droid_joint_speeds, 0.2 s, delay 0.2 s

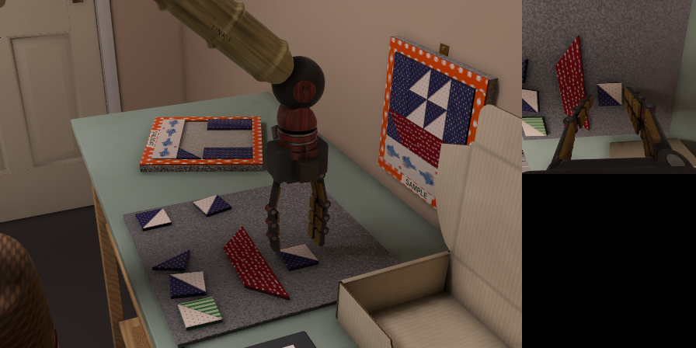R joints 9 17 28 85 -1 49 79, 627 -91 57, 1 -1 -100, 100 5 1, 66. Torso joints 119. Base. Camera 271 -937 653, 29 84 -46, 95 -32 0

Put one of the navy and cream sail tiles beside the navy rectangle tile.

[0.01, 0.09, 0.04, -0.03, 0.00, -0.10, -0.01, 0.50, 0.000, 0.000, 0.000, 0.00]
